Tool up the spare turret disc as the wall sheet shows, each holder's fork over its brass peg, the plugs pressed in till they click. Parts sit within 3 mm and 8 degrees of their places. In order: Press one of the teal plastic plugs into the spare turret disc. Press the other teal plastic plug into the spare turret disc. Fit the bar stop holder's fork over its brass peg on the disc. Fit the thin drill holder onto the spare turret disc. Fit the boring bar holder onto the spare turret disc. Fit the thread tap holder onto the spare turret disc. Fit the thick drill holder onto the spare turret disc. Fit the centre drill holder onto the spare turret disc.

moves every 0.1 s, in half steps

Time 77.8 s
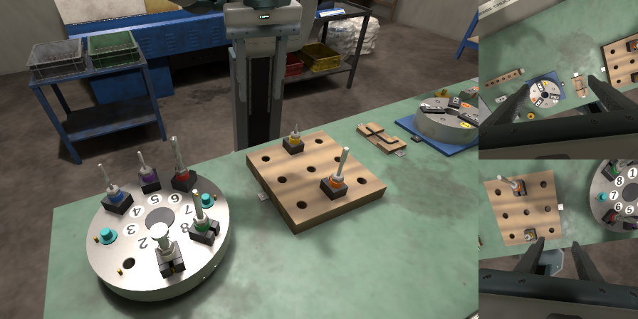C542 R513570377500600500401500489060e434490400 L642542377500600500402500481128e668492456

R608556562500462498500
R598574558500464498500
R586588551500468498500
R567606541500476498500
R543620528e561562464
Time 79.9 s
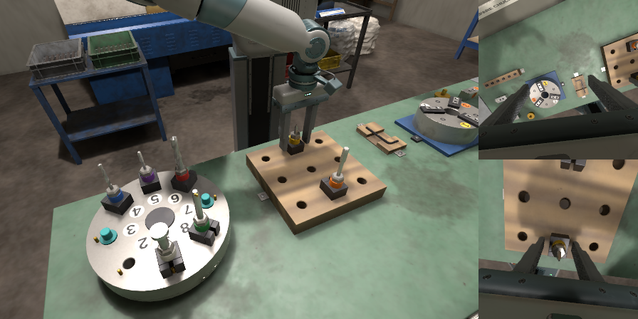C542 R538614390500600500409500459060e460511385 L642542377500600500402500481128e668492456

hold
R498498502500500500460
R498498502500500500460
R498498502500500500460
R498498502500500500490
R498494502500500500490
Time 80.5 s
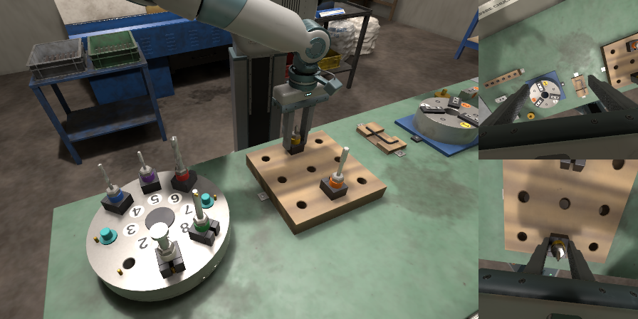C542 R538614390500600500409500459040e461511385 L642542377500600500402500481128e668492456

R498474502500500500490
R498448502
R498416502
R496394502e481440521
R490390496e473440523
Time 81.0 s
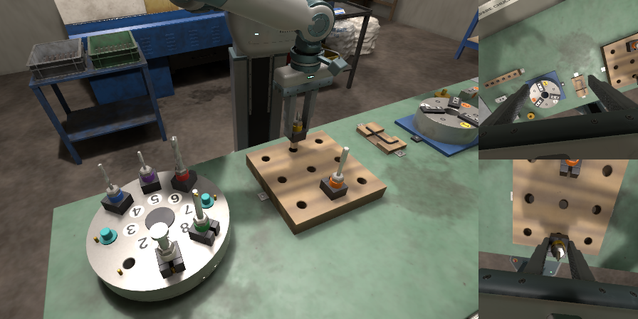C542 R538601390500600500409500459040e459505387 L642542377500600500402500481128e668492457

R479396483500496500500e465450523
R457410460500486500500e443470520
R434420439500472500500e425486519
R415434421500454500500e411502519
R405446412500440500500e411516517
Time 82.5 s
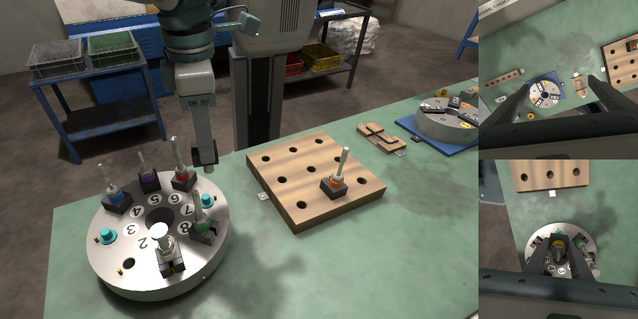C542 R485577340501600501523501403040e422510397 L642542377500600500402500481128e668492456

R398496404498410500500
R398496402498410502500
R398498404498410502500
R400502404498412502500
R405522408498420502500
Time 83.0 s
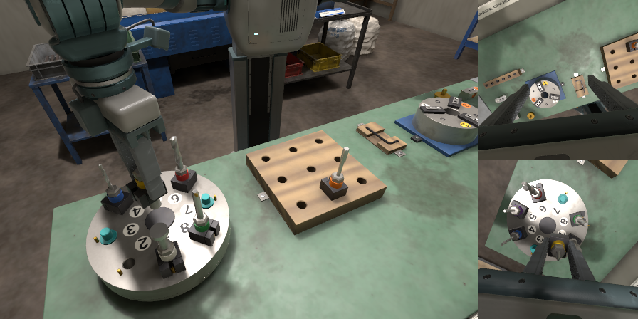C542 R463577320501600501576500435040e423516395 L642542377500600500402500481128e668492457

R413544417498430502500
R431572431498446502500
R450588450498462502500
R471582471498476502500
R487564485
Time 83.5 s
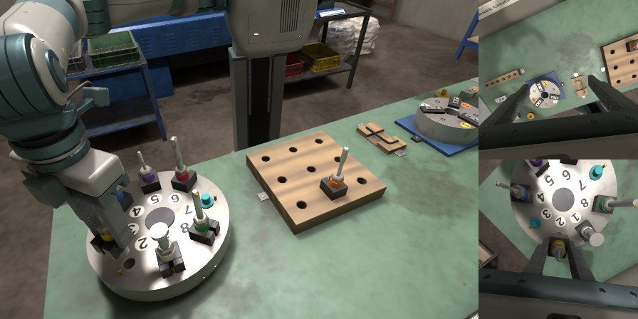C542 R451593308500600501593500462040e429525391 L642542377500600500402500481128e668492457

R496536496
hold
R502500504
hold
hold
hold
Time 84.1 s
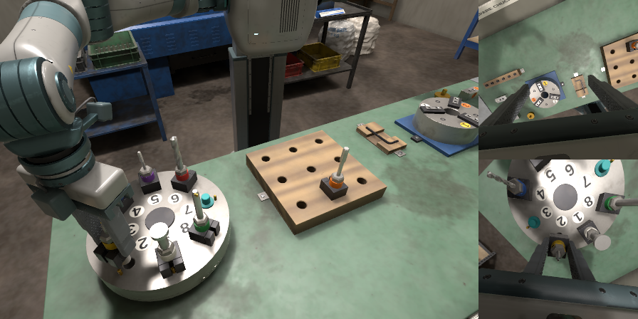C542 R450597307500600500593500463040e429528390 L642542377500600500402500481128e668492457

hold
hold
R504494506
hold
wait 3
R502502502
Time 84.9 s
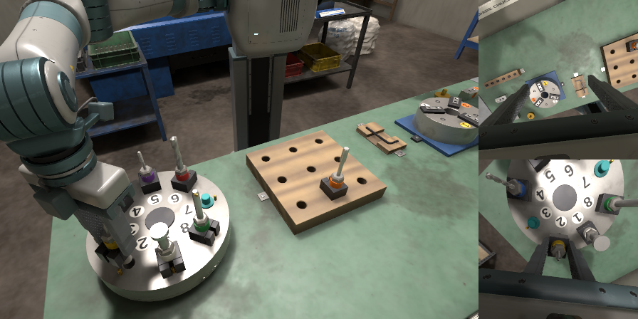C542 R451597308500600500593500463040e429528390 L642542377500600500402500481128e668492457

R502512502498500498500
R502522502
R502528502
R500532504
R500534504
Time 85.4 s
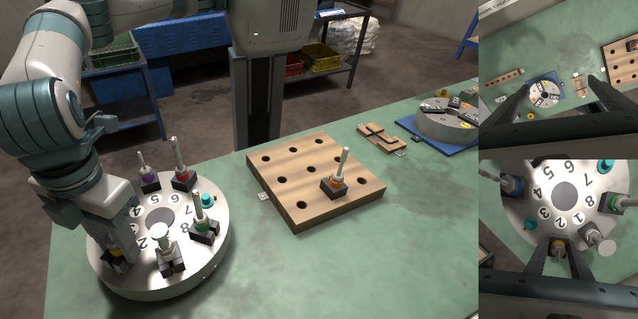C542 R451602307500600500593499463040e428531390 L642542377500600500402500481128e668492457

R500532504e512514492
R500526504
R502514504
hold
hold
hold
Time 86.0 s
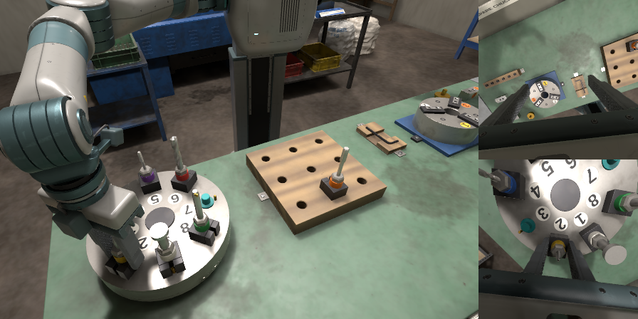C542 R451607307500600500593500463040e428532390 L642542377500600500402500481128e668492457

R500500504500500500520
hold
hold
R500498502
R500484502
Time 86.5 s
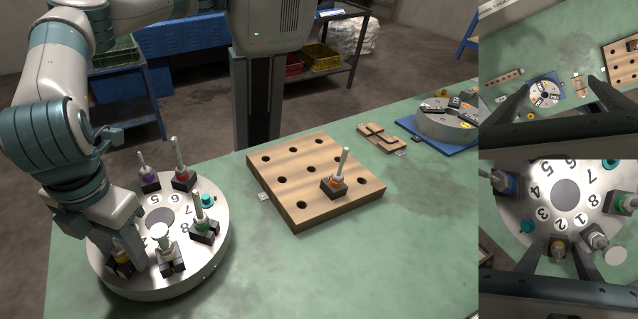C542 R451608307500600500593500463060e428533390 L642542377500600500402500481128e668492457

R500458502
R500424504
R500394504
R500374504
R500366504
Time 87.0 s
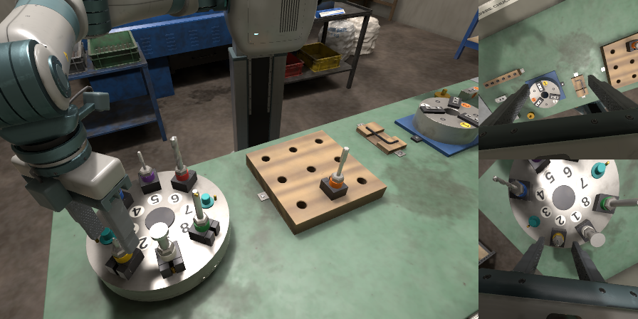C542 R451593307500600500593499463060e429526391 L642542377500600500402500481128e668492457

R502368504
R502376504
R502396504
R500422504
R500450504
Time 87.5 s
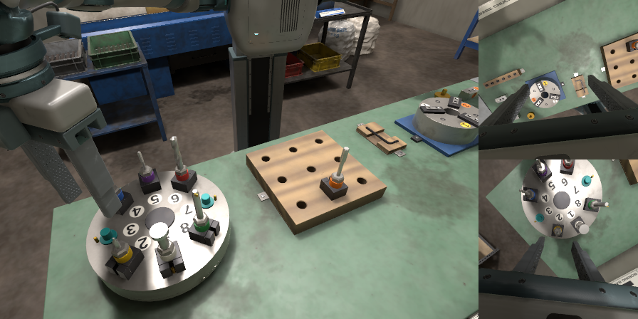C542 R451568307501600500593499464060e434515391 L642542377500600500402500481128e668492456

R498472504
hold
hold
hold
hold
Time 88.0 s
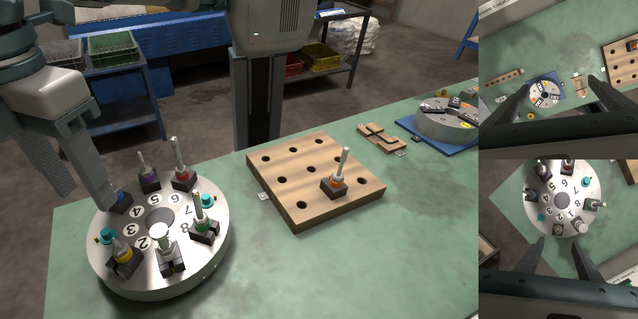C542 R451566307500600500593500463060e435513391 L642542377500600500402500481128e668492456

hold
hold
hold
hold
hold
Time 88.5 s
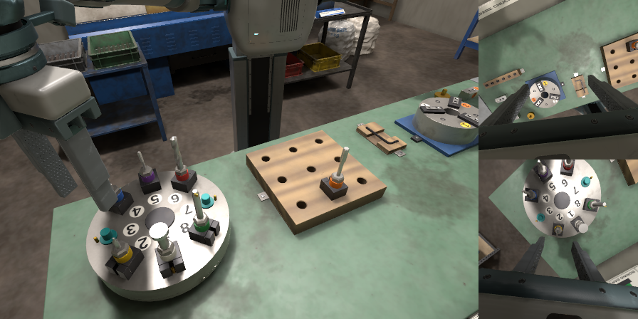C542 R451566307500600500593500463060e435513391 L642542377500600500402500481128e668492457

done
